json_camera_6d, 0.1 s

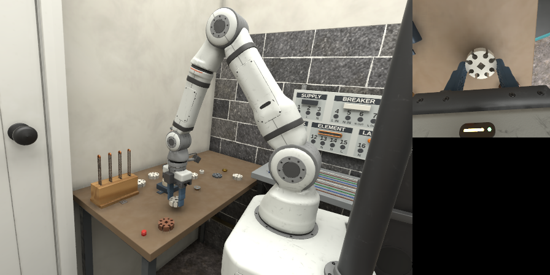R -112 227 797, -8 97 21, 72 20 -66, 51. Base. Camera 450, 9 -97 -23
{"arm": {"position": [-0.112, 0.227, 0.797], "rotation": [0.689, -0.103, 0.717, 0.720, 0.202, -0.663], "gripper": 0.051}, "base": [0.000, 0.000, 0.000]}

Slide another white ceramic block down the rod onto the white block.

{"arm": {"position": [-0.111, 0.176, 0.791], "rotation": [0.746, -0.085, 0.661, 0.662, 0.210, -0.720], "gripper": 0.041}, "base": [0.000, 0.000, 0.000]}
